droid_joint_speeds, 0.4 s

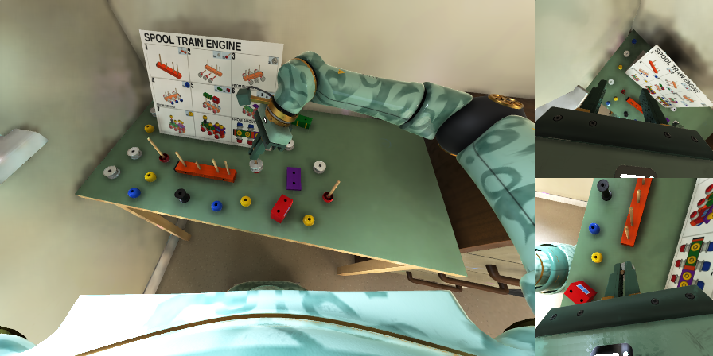R joints 91 22 -83 95 -108 81 -59, 488 31 115, -13 48 -87, 97 26 -1, 6. L joints 142 23 -105 13 -133 135 -47, 634 432 493, 30 5 -95, 27 -96 3, 58. Torso joints 213. Base. Camera 191 0 489, 51 -1 -86, -1 -100 0

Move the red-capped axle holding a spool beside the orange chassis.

[-0.04, -0.06, -0.03, 0.01, -0.05, -0.05, 0.09, 1.00, 0.00, -0.01, 0.00, -0.01, 0.00, 0.00, -0.01, 0.47, 0.000, 0.000, 0.000, 0.000]
